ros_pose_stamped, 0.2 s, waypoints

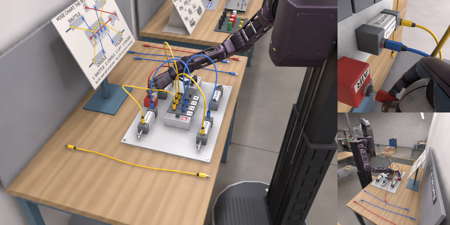R 579 -174 957, 80 -26 -54, 33 94 4, 1, tips 12 31 105, 13 53 106, 6 38 53, -8 36 46, -18 35 42. Base. Camera 432 1050 1839, 4 -77 -64, -100 -5 -1
pose: {position: {x: 0.5790, y: -0.1744, z: 0.9569}, orientation: {x: 0.157, y: 0.864, z: -0.063, w: 0.474}}
gripper: {position: 0.0014}
thumb: {thumb_x: 0.0125, thumb_y: 0.0315, thumb_z: 0.1048}
index: {index_x: 0.0127, index_y: 0.0527, index_z: 0.1057}
middle: {middle_x: 0.0055, middle_y: 0.0384, middle_z: 0.0528}
ring: {ring_x: -0.0084, ring_y: 0.0359, ring_z: 0.0465}
little: {little_x: -0.0185, little_y: 0.0354, little_z: 0.0422}
base: {forward: 0.0000, left: 0.0000, turn_left: 0.000}

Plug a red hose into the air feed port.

pose: {position: {x: 0.5762, y: -0.1757, z: 0.9487}, orientation: {x: 0.156, y: 0.864, z: -0.064, w: 0.474}}
gripper: {position: 0.0005}
thumb: {thumb_x: 0.0145, thumb_y: 0.0485, thumb_z: 0.0983}
index: {index_x: 0.0157, index_y: 0.0347, index_z: 0.0992}
middle: {middle_x: 0.0054, middle_y: 0.0380, middle_z: 0.0523}
ring: {ring_x: -0.0086, ring_y: 0.0357, ring_z: 0.0467}
little: {little_x: -0.0176, little_y: 0.0337, little_z: 0.0436}
base: {forward: 0.0007, left: -0.0004, turn_left: 0.000}
